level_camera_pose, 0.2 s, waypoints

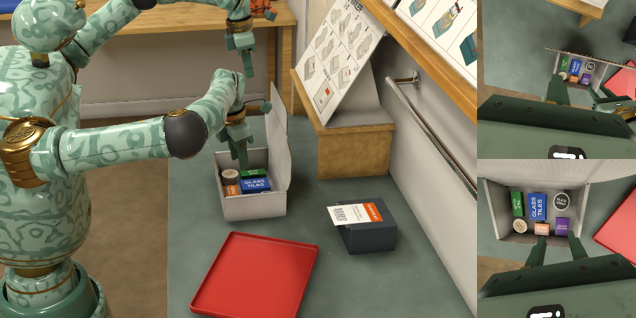R -19 787 1374, 11 99 11, 42 5 -91, 42. L 11 634 1569, 15 99 2, 14 0 -99, 0. Base. Camera 933, -1 50 87, 100 3 0
R495697594511599511542505409042 L503659642515599502514500401000 B500500500

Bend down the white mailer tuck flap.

R500690583506599513561507421034 L510654634516599502514500401000
